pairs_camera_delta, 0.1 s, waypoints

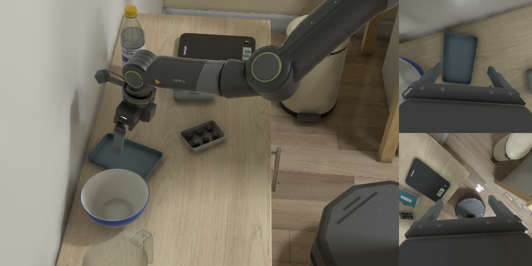R 222 -513 1810, -2 72 70, 76 -45 48, 110. L -162 -1 1563, -19 64 74, 41 -64 65, 110. Camera 1172, 2 -71 -70

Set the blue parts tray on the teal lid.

R: position x=+0 y=+0 z=+0 rotation rx=+0.0 ry=-0.1 rz=+0.0 | L: position x=-12 y=+14 z=-12 rotation rx=+0.1 ry=+0.7 rz=+2.1
